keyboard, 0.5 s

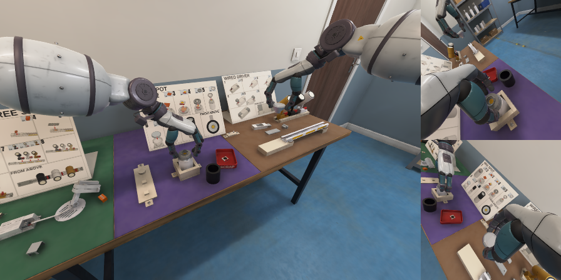R 284 226 600, 1 100 0, -82 1 58, 41, tips 22 26 154, 33 88 154, 9 88 154. L -95 362 456, -1 100 -2, -95 -2 -32, 53, tips 21 -22 153, 34 -95 155, 9 -95 154. Base. Camera 1261, 0 56 83, 100 0 0

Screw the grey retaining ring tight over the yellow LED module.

R> x14 L> q25 x3 thumb 0 1 0
